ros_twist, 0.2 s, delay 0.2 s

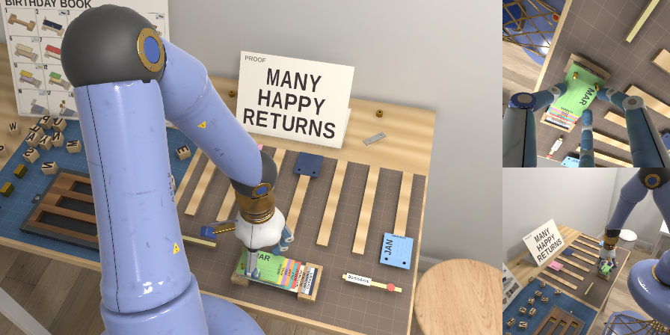R 372 3 49, 0 0 -100, 100 -1 0, 47, tips 0 -42 147, 22 15 148, -22 15 148. Base. Camera -57 -171 896, 58 24 -78, 30 -95 -7

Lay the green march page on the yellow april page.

twist: {linear: {x: 0.000, y: 0.000, z: 0.000}, angular: {x: 0.00, y: 0.00, z: 0.00}}
gripper: {position: 0.065}
thumb: {thumb_x: 0.000, thumb_y: -0.105, thumb_z: 0.006}
index: {index_x: 0.030, index_y: 0.030, index_z: 0.004}
middle: {middle_x: -0.029, middle_y: 0.030, middle_z: 0.005}
cmd_vel: {linear: {x: 0.000, y: 0.000}, angular: {z: 0.00}}
